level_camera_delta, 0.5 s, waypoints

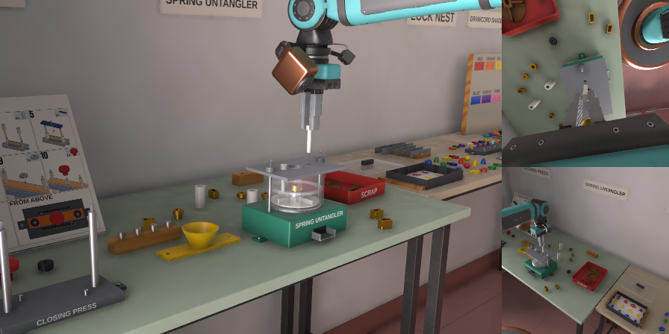R 123 175 1156, 0 100 0, 67 0 -75, 13. Camera 396, 0 23 97, 100 -2 0

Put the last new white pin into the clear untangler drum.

R501515500500500500496
